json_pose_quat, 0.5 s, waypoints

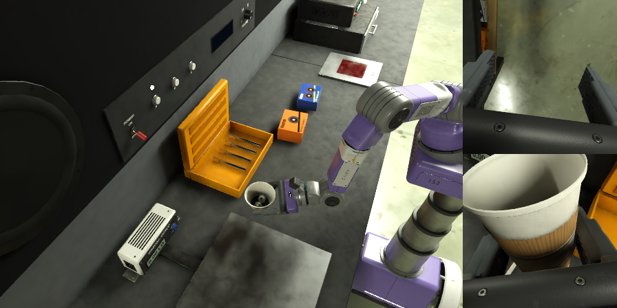R 427 -591 1024, 36 -89 -28, -82 -44 37, 68. L 362 -35 1284, 0 0 -100, 0 100 0, 94. Camera 992 -379 1873, -61 -32 -73, -45 89 -2
{"right": {"position": [0.427, -0.591, 1.024], "rotation": [0.429, 0.737, -0.307, 0.422], "gripper": 0.068}, "left": {"position": [0.362, -0.035, 1.284], "rotation": [0.000, 0.000, 1.000, 0.000], "gripper": 0.094}}

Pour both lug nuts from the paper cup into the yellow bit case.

{"right": {"position": [0.338, -0.678, 1.024], "rotation": [0.524, 0.724, -0.306, 0.328], "gripper": 0.066}, "left": {"position": [0.362, -0.034, 1.284]}}
